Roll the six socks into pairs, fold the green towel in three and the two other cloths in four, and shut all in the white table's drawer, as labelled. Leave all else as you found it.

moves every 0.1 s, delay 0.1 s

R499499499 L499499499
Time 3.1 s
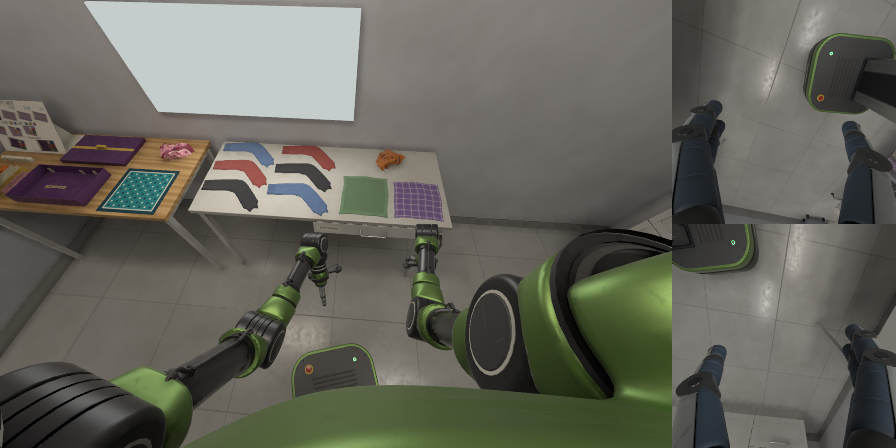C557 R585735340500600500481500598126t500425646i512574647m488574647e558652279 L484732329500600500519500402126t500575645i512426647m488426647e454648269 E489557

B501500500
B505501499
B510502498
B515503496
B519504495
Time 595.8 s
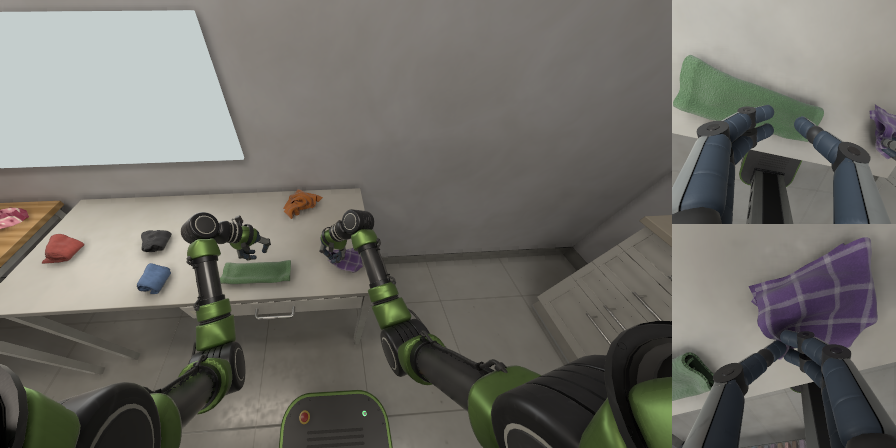C549 R496684372497600501598504478000t500494645i512505647m488506646e542648287 L432668367509597520594485532022t500520646i512481646m488482646e434651275 E497549

R478505498
R477503498500500498500
R477501498
R477501498
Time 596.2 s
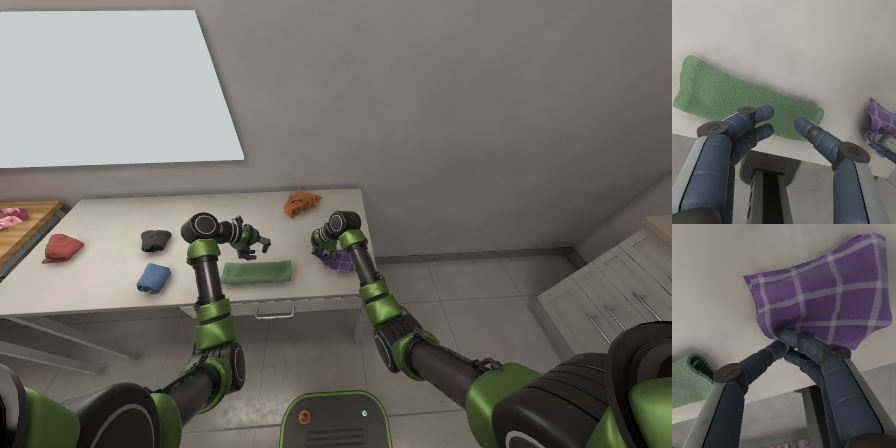C549 R489686372501600500598499478000t500494645i512505647m488506646e538646288 L432668367509597520594485532022t500520646i512481646m488482646e434651275 E497549

R477501498
R477501498500500500500
R477500499
R477500499
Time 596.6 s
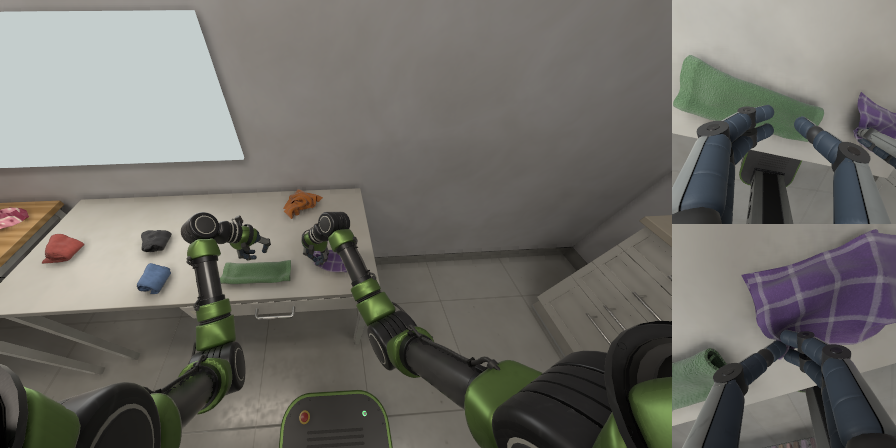C549 R481686371501600500598499478000t500494645i512505647m488506646e534645290 L432668367509597520594485532022t500520646i512481646m488482646e434651275 E497549

R478500498
R477500498
R478500498
R480498498
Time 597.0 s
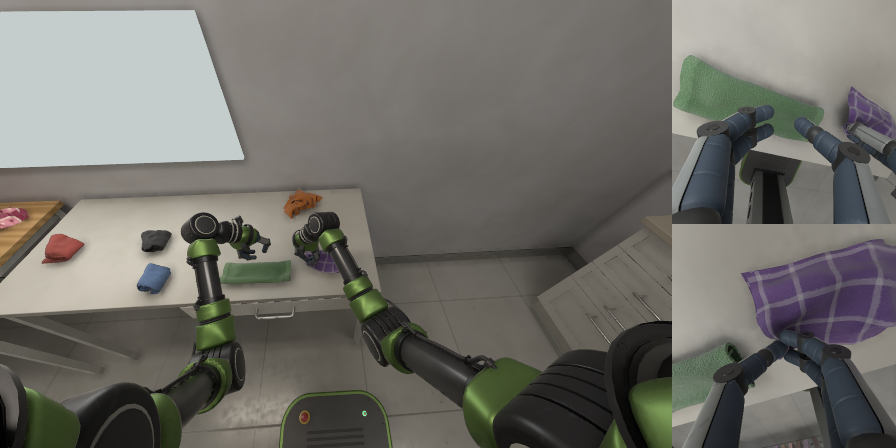C549 R473686371501600500598499478000t500494645i512505647m488506646e531643291 L432668367509597520594485532022t500520646i512481646m488482646e434651275 E497549

R484494498501500501500
R490487498501500503500
R496482496501500505500
R502478496501500507500
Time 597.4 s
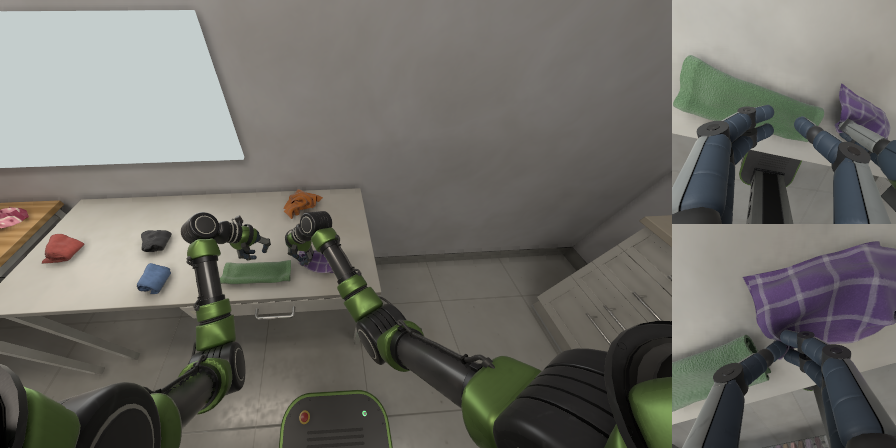C549 R468683371499600501598501478000t500494645i512505647m488506646e528641292 L432668367509597520594485532022t500520646i512481646m488482646e434651275 E497549

R507478496501500507500
R511478496502500507500
R514480496501500506500
R517482495501500506500
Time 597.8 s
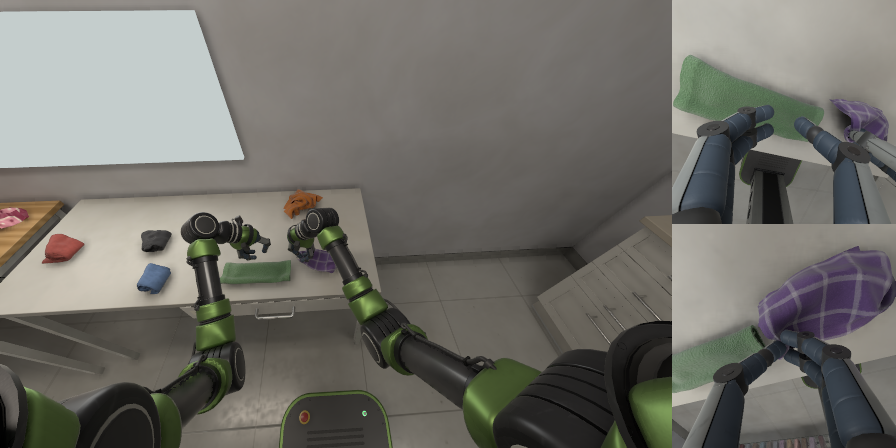C549 R470677370491600502597509478000t500494645i512505647m488506646e531644290 L432668367509597520594485532022t500520646i512481646m488482646e434651275 E497549

R518483496501500506500
R520486496501500506500
R521487496501500506500
R522488496502500507500
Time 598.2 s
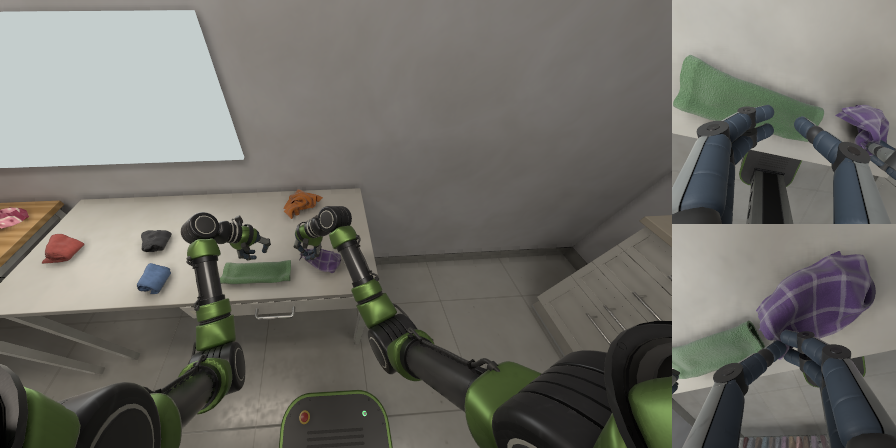C549 R475672369485599504596515478000t500494645i512505647m488506646e535645288 L432668367509597520594485532022t500520646i512481646m488482646e434651275 E497549

R522489495502500507500
R523490496502500507500
R523492495501500507500
R524493496501500508500
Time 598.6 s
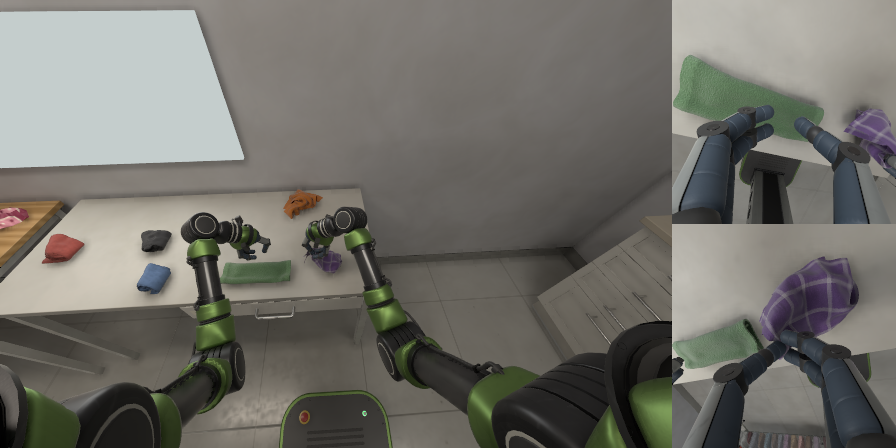C549 R482668368477597506595524479000t500494645i512505647m488506646e539648285 L432668367509597520594485532022t500520646i512481646m488482646e434651275 E497549

R524494496501500508500
R524495497502500508500
R524496497502500507500
R520497497502500506500
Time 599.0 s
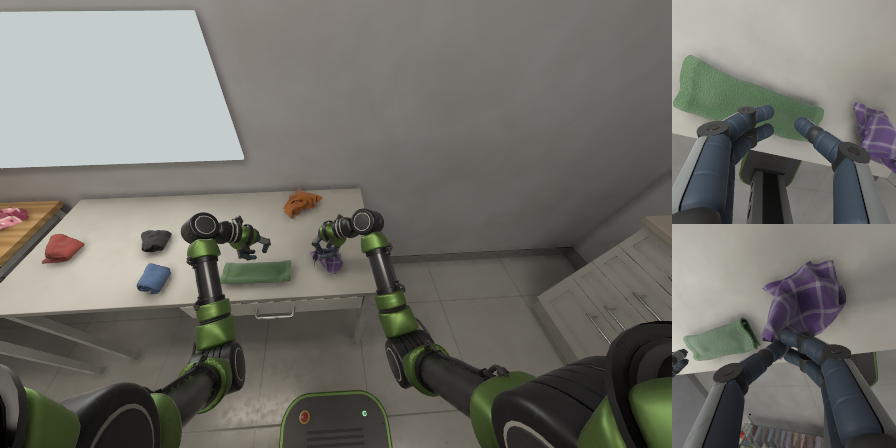C549 R489667367468595507592532479000t500494645i512505647m488506646e544650281 L432668367509597520594485532022t500520646i512481646m488482646e434651275 E497549

R515498497501500505500
hold
hold
hold
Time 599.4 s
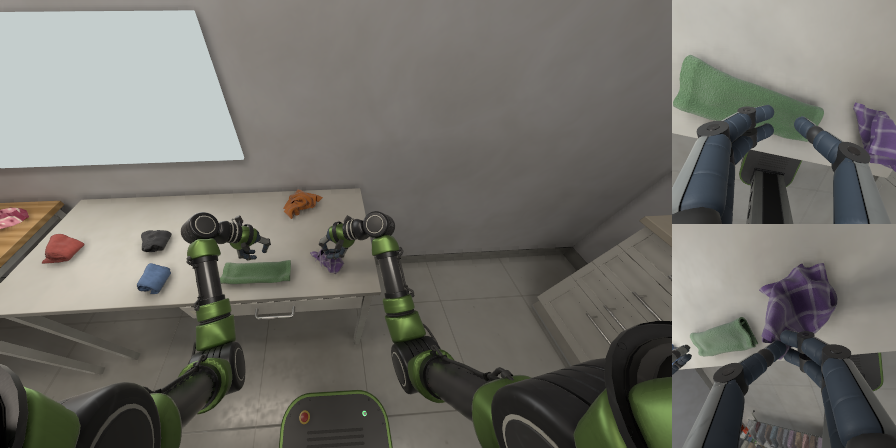C549 R494666366463593509590538480000t500494645i512505647m488506646e547652279 L432668367509597520594485532022t500520646i512481646m488482646e434651275 E497549

hold
hold
hold
hold
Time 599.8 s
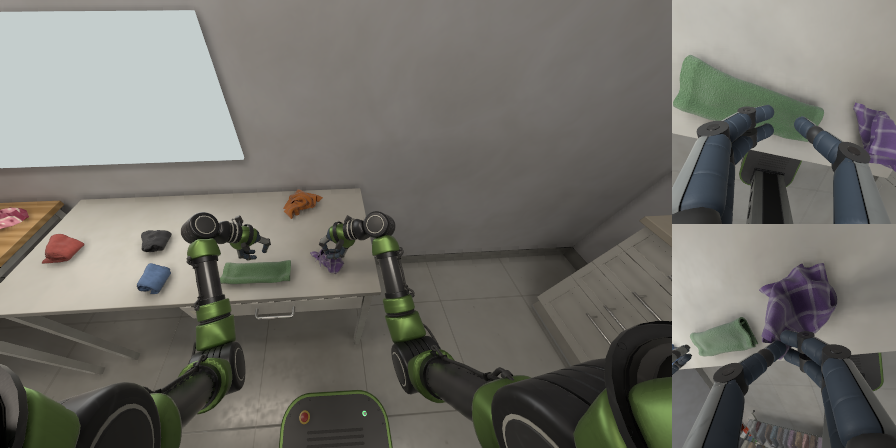C549 R494666366463593508590538480000t500494645i512505647m488506646e548652279 L432668367509597520594485532022t500520646i512481646m488482646e434651275 E497549

hold
hold
hold
R501498500 L501500499m500499500
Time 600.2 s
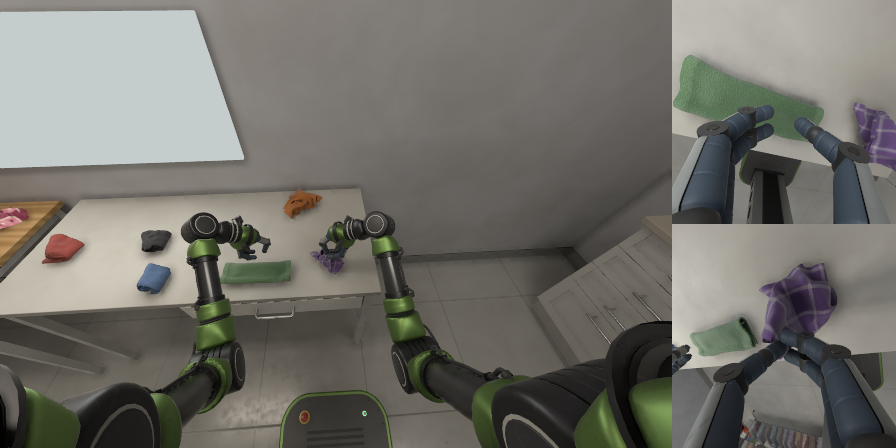C549 R494666366463593508590537480000t500494645i512505647m488506646e547652279 L432668367509597520594485532022t500520646i512481646m488482646e434651275 E497549

R502493500500500501500 L503500499500500498500t500509499i500491500m500490500
R502485501501500502500 L506501498500500495500
R503476502501500504500 L510501497501500492500t500507500
R504469503501500505500 L513502496501500489500t500503500m500497500
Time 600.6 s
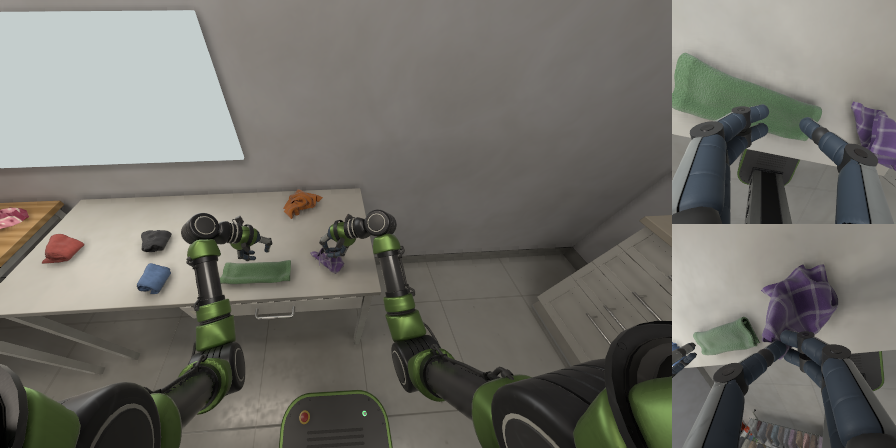C549 R494664367462592509590539480000t500494645i512505647m488506646e548651279 L433668367512597520593482532036t500527645i512474646m488474646e434651275 E497549

R505466504501501506500 L514503496501500488500
R505465505501501506500 L515503496501500488500
R505465505502501507500 L515503496501500488500
R505464505502501507500 L515503496501500488500
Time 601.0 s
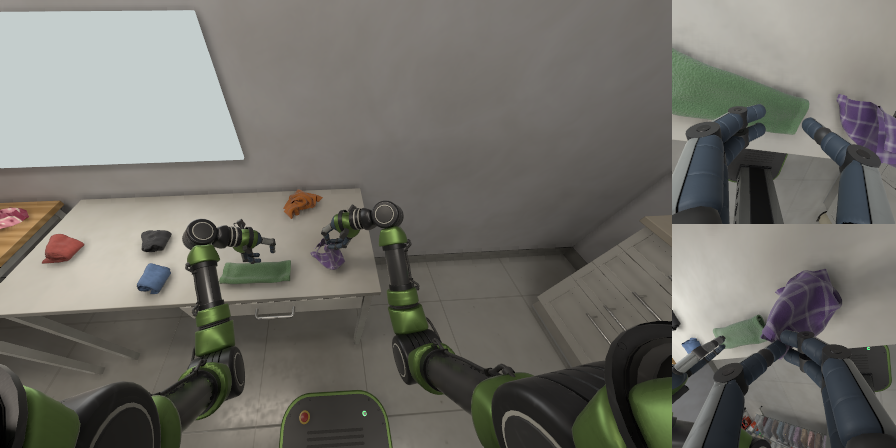C549 R496651369456589511587546479000t500494645i512505647m488506646e548650284 L438669366526594521589468531040t500529645i512472646m488472646e434652272 E497549

R505464505502501507500 L514503496501501488500
R506465506501502507500 L514503496502501488500
R506465506502502507500 L514503496502501488500
R506465506502502507500 L515503496502501488500
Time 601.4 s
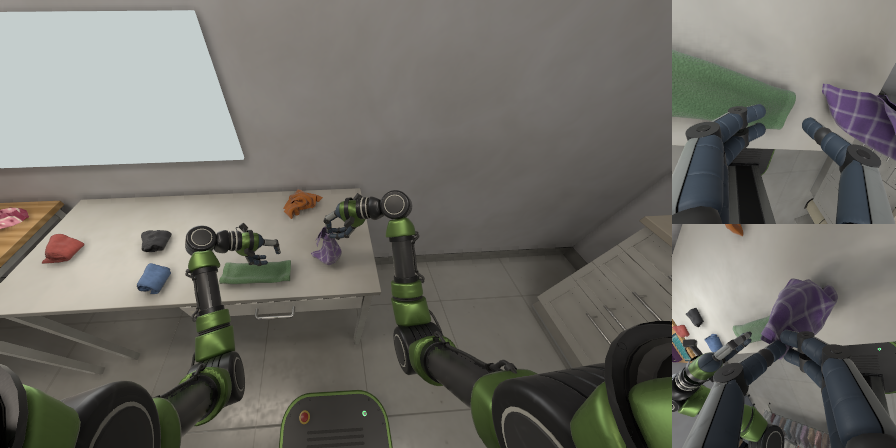C549 R497641371450585513583552479000t500494645i512505647m488506646e549649286 L443670365538590522585457530040t500529645i512472646m488472646e434653270 E497549

R507465506502501507500 L515503496501501488500
R507465506502501507500 L514503496501501488500
R507465507502501507500 L514503496501501489500
R507465507502502508500 L514504496502501489500
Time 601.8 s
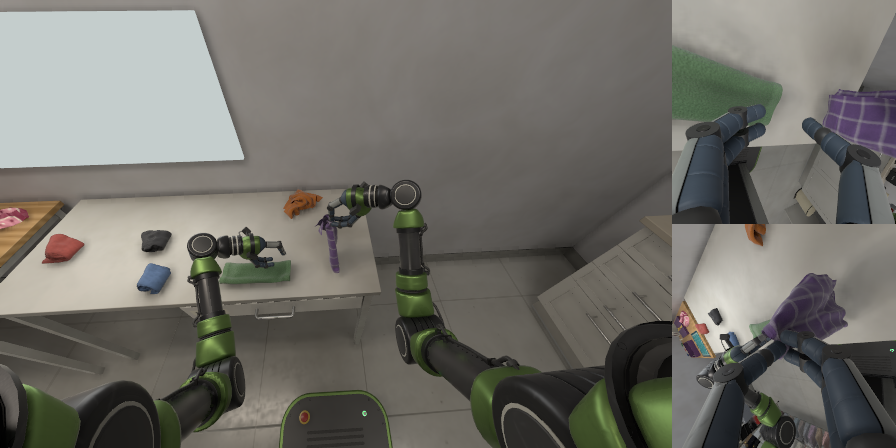C549 R499629373443581515578559479000t500494645i512505647m488506646e550646291 L448671364550584523579445529040t500529645i512472646m488472646e435653267 E497549

R508465508502502508500 L514504496502501489500
R508467507502502508500 L514503496502501489500
R507472506502502506500 L511502497502501491500
R505480504502502504500 L508501498501501493500
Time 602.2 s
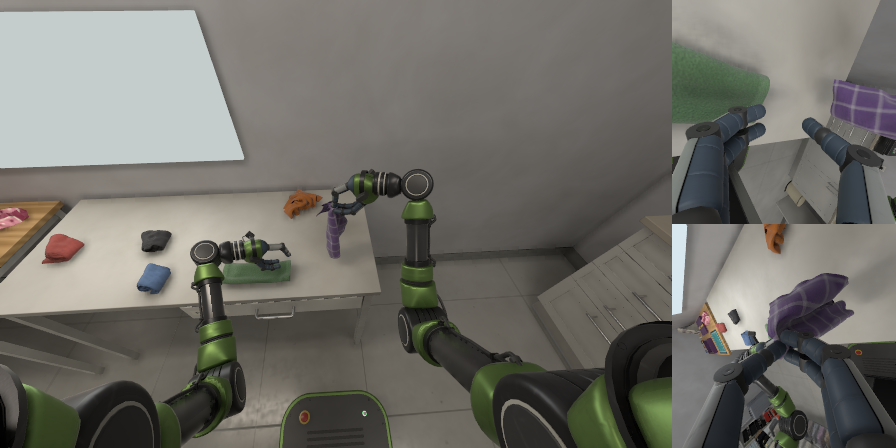C549 R501618376437575519572566479000t500494645i512505647m488506646e552644295 L452673363560576524572436527040t500529645i512472646m488472646e435654265 E497549

R503488502501501503500 L505501498
R501494500
hold
hold
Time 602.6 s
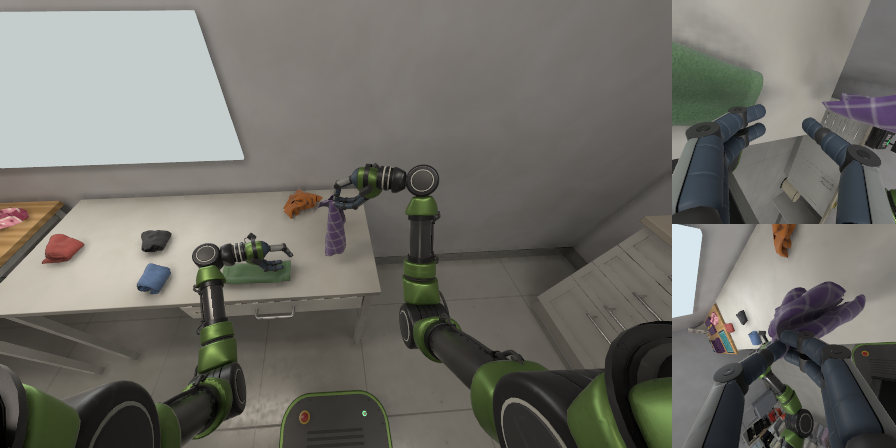C549 R502614377435573520570568479000t500494645i512505647m488506646e553643297 L454673363564573524569432526040t500529645i512472646m488472646e436654264 E497549

hold
hold
hold
hold
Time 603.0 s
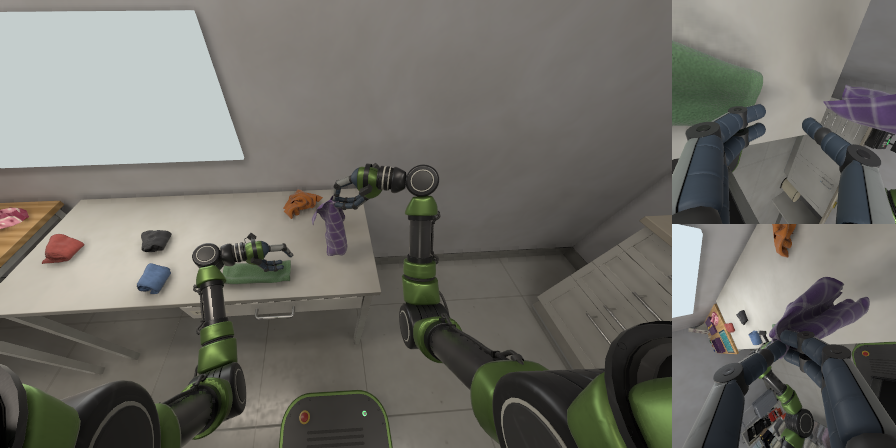C549 R502614377434573520570569479000t500494645i512505647m488506646e553643297 L454673363564573524569432526040t500529645i512472646m488472646e436654264 E497549

hold
hold
hold
hold
